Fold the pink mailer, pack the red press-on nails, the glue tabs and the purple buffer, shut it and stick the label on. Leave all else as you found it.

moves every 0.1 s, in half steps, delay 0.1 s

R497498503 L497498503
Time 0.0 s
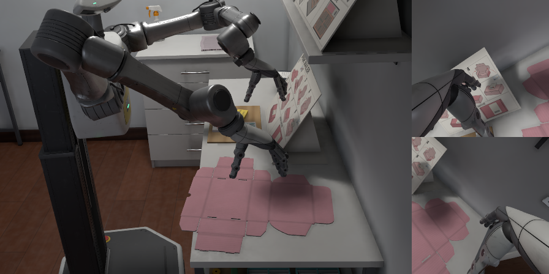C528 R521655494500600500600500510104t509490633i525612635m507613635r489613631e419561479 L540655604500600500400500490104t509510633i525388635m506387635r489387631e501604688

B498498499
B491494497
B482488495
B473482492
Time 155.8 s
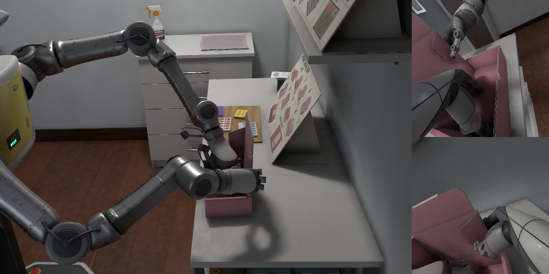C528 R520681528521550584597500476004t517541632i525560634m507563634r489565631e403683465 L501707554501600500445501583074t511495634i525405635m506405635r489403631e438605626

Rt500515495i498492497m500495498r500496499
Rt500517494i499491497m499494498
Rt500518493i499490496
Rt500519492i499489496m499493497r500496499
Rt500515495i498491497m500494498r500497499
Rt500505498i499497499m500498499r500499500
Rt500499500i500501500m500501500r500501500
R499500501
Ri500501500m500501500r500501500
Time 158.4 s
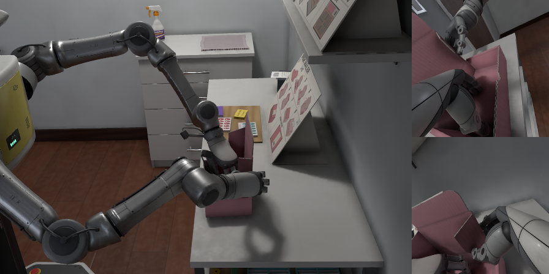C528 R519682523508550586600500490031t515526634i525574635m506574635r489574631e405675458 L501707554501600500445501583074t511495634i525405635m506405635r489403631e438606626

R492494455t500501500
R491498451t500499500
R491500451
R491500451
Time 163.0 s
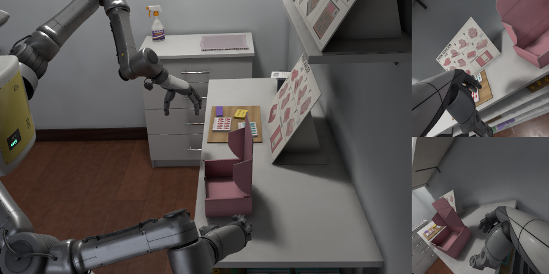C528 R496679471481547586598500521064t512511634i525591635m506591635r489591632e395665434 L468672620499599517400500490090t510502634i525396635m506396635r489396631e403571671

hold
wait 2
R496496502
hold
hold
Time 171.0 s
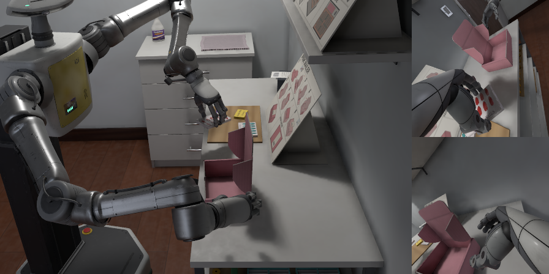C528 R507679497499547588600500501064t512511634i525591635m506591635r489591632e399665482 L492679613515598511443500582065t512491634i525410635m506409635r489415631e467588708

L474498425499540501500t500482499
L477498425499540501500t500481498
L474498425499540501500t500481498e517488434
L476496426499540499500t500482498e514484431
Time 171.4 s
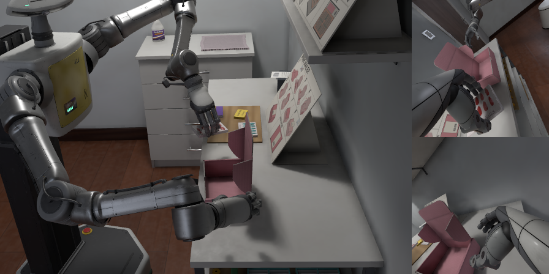C528 R506679497499547588600500501064t512511634i525591635m506591635r489591632e399665482 L488679599516598507465499594065t512491634i525410635m506409635r489415631e471587699

L477498425499540499500t500482498
L481498420497534500500t500482499
L486500411499526501500t500482499
L491500403499516501500t500482499
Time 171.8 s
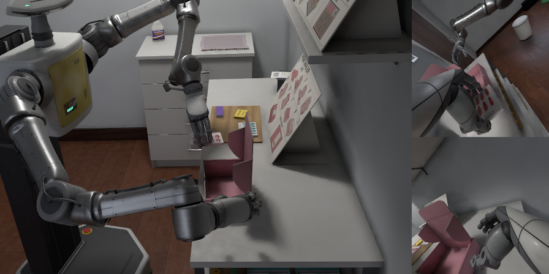C528 R506679497499547588600500501064t512511634i525591635m506591635r489591632e399665482 L484679582517598502491500600065t512491634i525410635m506409635r489415631e474584684

L494500394t500482499
L499500391t500482498e498506387
L511502393t500482498e489504384
L533506405t500482498e482504392
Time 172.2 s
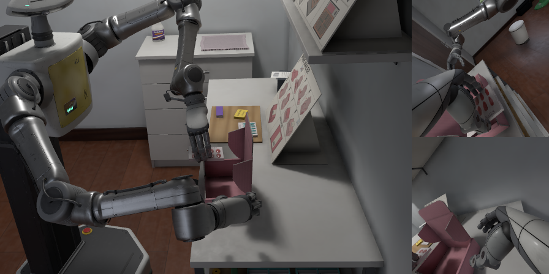C528 R506679497499547588600500501064t512511634i525591635m506591635r489591632e399665482 L485680559516599501496499600065t512491634i525410635m506409635r489415631e474582662

L559514427t500482499e479504402
L566520452t500482499
L554526474t500482499
L532524489t500482499
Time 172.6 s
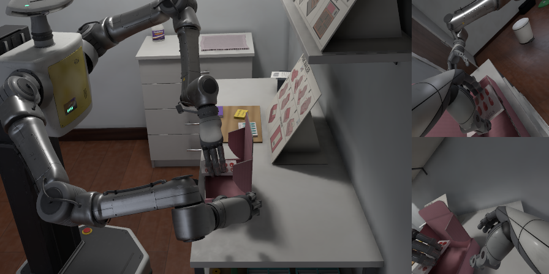C528 R506679497499547588600500501064t512511634i525591635m506591635r489591632e399665482 L496684545516599501497499600065t512491634i525410635m506409635r489415631e470581641

L515512498t499482499
Lt499482499
Lt499482498
L497498503500500497500t499481498
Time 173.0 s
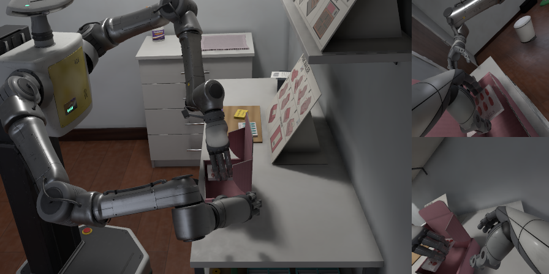C528 R506679497499547588600500501064t512511634i525591635m506591635r489591632e399665482 L499686544517599501496500600065t512491634i525410635m506409635r489415631e470584637

Lt499482498
Lt499482499
Lt499482499
Lt499482499
L497498506t499482498
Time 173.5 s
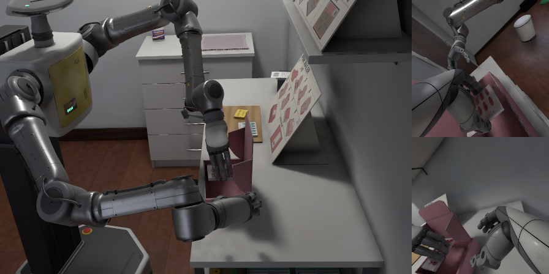C528 R506679497499547588600500501064t512511634i525591635m506591635r489591632e399665482 L499686544518598501496500600065t512491634i525410635m506409635r489415631e470585638

Lt499482498
L496500504t499482498
L496500504t499482499
Lt499482499
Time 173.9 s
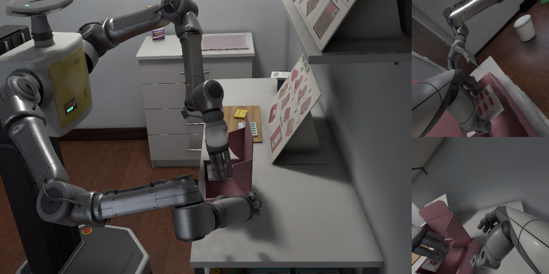C528 R506679497499547588600500501064t512511634i525591635m506591635r489591632e399665482 L499686544518598501496500600065t512491634i525410635m506409635r489415631e471585638

Lt499482499
L497500503t499482498
L502518504500502500500t499482498
L506538505500504500500t499482498
L503552506t499482499
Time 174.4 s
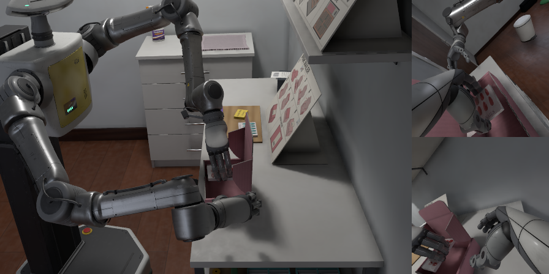C528 R506679497499547588600500501064t512511634i525591635m506591635r489591632e399665482 L499689544518598501497500600065t512491634i525410635m506409635r489415631e472588638

L499556504t499482499
L499556504t499482499
L502552504t499482499
L509540502t499482498
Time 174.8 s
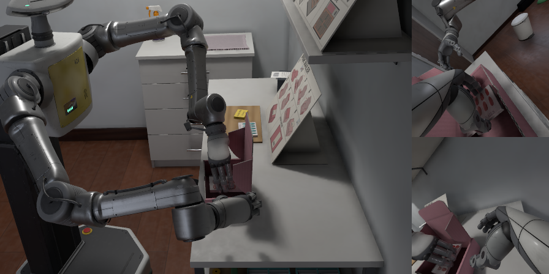C528 R507679497499547588600500501064t512511634i525591635m506591635r489591632e399665482 L500701545518598501498499600065t512491634i525410635m506409635r489415631e476601640

L511526502t499482498
L509512502t499482498
Lt499482499
Lt499482499
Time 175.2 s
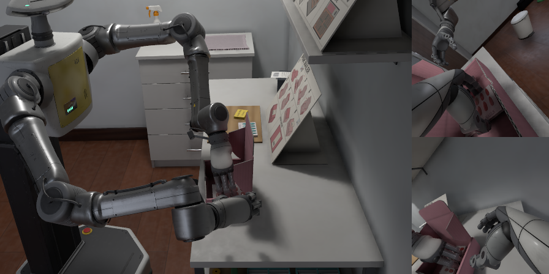C528 R506679497499547588600500501064t512511634i525591635m506591635r489591632e399665482 L502705544518598501498500600065t512491634i525410635m506409635r489415631e476604640

Lt499482499
Lt499486499i500508500m500504500
Lt500495500i500503500m500501500r500501500
Lt500501500i500499500m500499500r500499500
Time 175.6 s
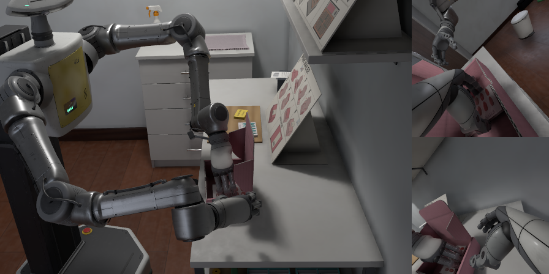C528 R506679497499547588600500501064t512511634i525591635m506591635r489591632e399665482 L502706544518598501498500600066t512491634i525410635m507409636r489415631e476605640

hold
Lt500501500i500499500m500499500r500498500
Li500499500m500499500r500498500
Lt500503500i500497500m500497500r500496500
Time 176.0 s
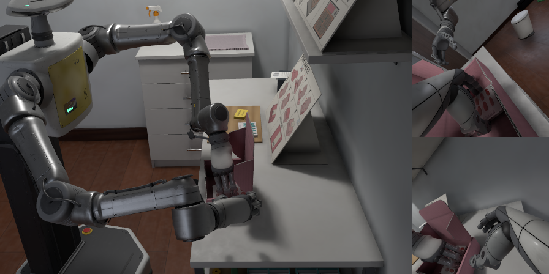C528 R506679497499547588600500501064t512511634i525591635m506591635r489591632e399665482 L502706545518598501498500600069t511493634i525408635m507408636r489414631e476605640

Lt499505500i500493500m500494500r500490500
Lt499506500i500492500m500492500r500486500
hold
Lt500501500r500495500
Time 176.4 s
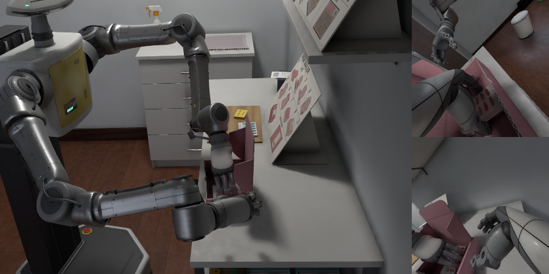C528 R506679497499547588600500501064t512511634i525591635m506591635r489591632e399665482 L502706544518598501498500600082t511498634i525400635m507401636r489401631e476604640

hold
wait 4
L497492503
L497464503
L496434504
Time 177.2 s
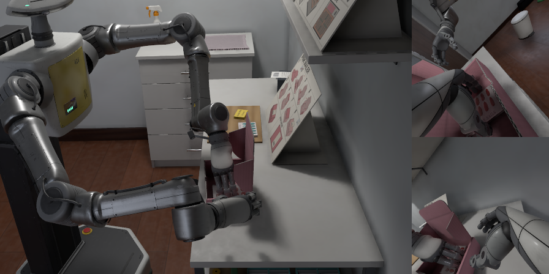C528 R507679497499547588600500501064t512511634i525591635m506591635r489591632e399665482 L502705545518598501498500600083t511499634i525399635m507399636r489399631e476604640

L489408506
L478398515
L456410533
L439430555
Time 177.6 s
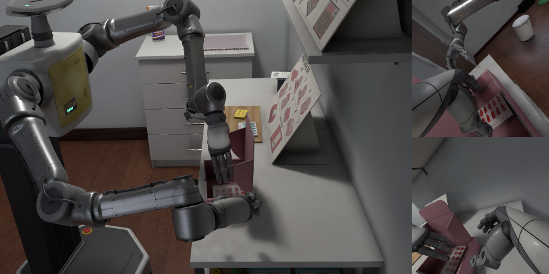C528 R506679497499547588600500501064t512511634i525591635m506591635r489591632e399665482 L499686546518598500498500600083t511499634i525399635m507399636r489399631e472587640

L447456582
L466474602500502503500t500498500i500502500m500501500r500503500
L482486614t501495500i500505500m500505500r500506500e502480599
L490490618501500501500i500505500r500506500e496482599
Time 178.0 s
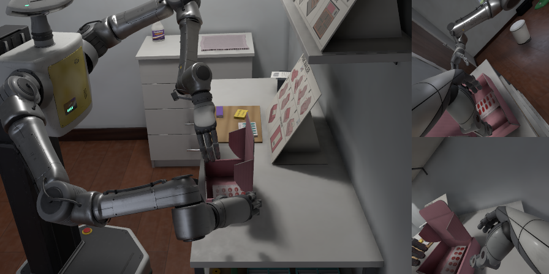C528 R507679497499547588600500501064t512511634i525591635m506591635r489591632e399665482 L490677563518598500498501600082t511498634i525400635m507399636r489401631e473580660

L494492616500488503500t501495500i500505500m500505500r500505501e495494606
L498494618500478506500t501496500i500504500m500505500e492508612
L509496617499470507500t500495500m500502499r500502500e486512610
L522498615497464506500t501484499i499509500m500505499
